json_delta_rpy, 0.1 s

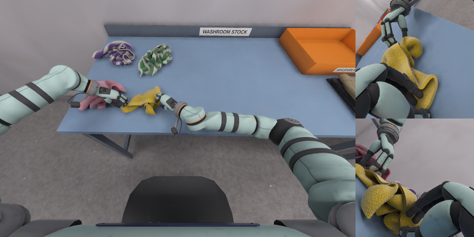R 501 82 833, 44 47 -77, 52 56 64, 15, tips 13 26 105, 18 54 105, 4 53 105. L 502 268 815, 1 -11 -99, -13 98 -11, 16, tips 12 -25 105, 18 -54 105, 3 -53 105. Base. Head 0 49. Camera 177 1 1274, 49 0 -87, 0 -100 0

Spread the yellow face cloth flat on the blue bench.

{"right": {"grip": 0.08, "thumb": {"thumb_x": 0.0, "thumb_y": 1.4, "thumb_z": 0.0}, "index": {"index_x": 0.0, "index_y": -1.0, "index_z": 0.0}, "middle": {"middle_x": 0.0, "middle_y": -1.3, "middle_z": 0.0}}, "left": {"grip": 0.08, "thumb": {"thumb_x": 0.0, "thumb_y": -1.5, "thumb_z": -0.5}, "index": {"index_x": 0.0, "index_y": 1.0, "index_z": 0.0}, "middle": {"middle_x": 0.0, "middle_y": 1.2, "middle_z": 0.0}}}
